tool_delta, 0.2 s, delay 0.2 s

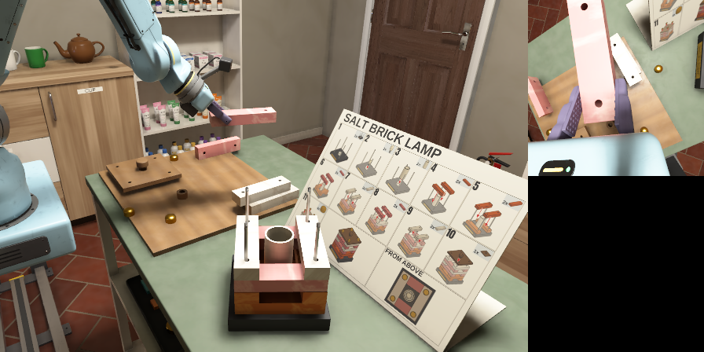R -82 303 866, 69 70 17, 25 -1 -97, 40. Base. Camera 544, 1 46 89, 100 -2 0

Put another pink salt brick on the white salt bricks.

R517596504492500508490 B500500500
